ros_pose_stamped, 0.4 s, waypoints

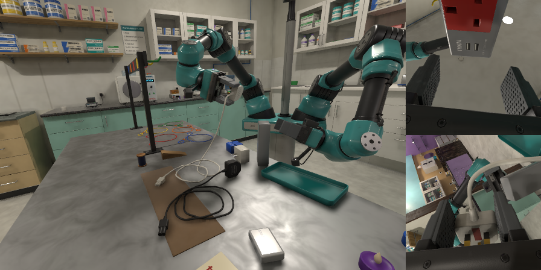R 762 -54 247, 8 93 -37, -11 -36 -93, 49. L 697 94 136, 28 -89 37, 93 34 13, 77. Camera 1313 182 292, -81 -52 -29, -52 85 -6
right_pose: {position: {x: 0.7616, y: -0.0538, z: 0.2473}, orientation: {x: -0.824, y: 0.071, z: -0.002, w: 0.562}}
right_gripper: {position: 0.0491}
left_pose: {position: {x: 0.6967, y: 0.0939, z: 0.1365}, orientation: {x: 0.363, y: 0.427, z: -0.443, w: 0.699}}
left_gripper: {position: 0.0771}

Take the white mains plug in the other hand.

right_pose: {position: {x: 0.7899, y: -0.0113, z: 0.2338}, orientation: {x: -0.815, y: 0.083, z: 0.010, w: 0.573}}
right_gripper: {position: 0.0397}
left_pose: {position: {x: 0.7097, y: 0.1154, z: 0.1735}, orientation: {x: 0.474, y: 0.283, z: -0.323, w: 0.769}}
